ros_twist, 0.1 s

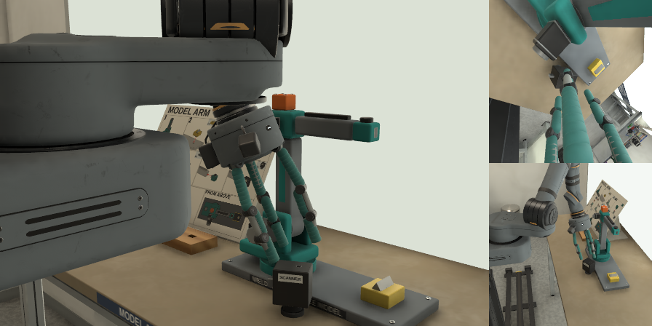R 437 59 113, 19 -34 -92, 98 3 19, 64. Base. Camera -136 -424 373, 69 70 -19, 71 -71 -1

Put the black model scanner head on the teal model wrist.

twist: {linear: {x: 0.019, y: -0.033, z: -0.091}, angular: {x: 0.00, y: 0.00, z: 0.00}}
gripper: {position: 0.064}
cmd_vel: {linear: {x: 0.000, y: 0.000}, angular: {z: 0.00}}
